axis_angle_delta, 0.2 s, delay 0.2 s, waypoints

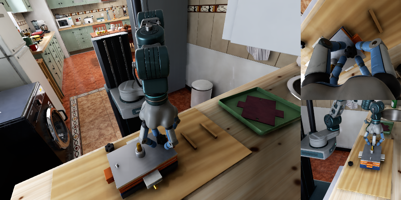R 516 -49 104, 0 1 -100, 100 9 0, 43, tips 0 -31 157, 31 0 157, 0 31 157, -31 0 157. Base. Camera 798 -184 484, -76 31 -58, 45 89 -11

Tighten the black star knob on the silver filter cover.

position: 0.0 0.0 0.0; rotation: -0.01 0.00 1.00 52.2; gripper: 4.3; thumb: 0.0 0.0 0.0; index: 0.0 0.0 0.0; middle: 0.0 0.0 0.0; ring: 0.0 0.0 0.0
base: 0.0 0.0 0.0
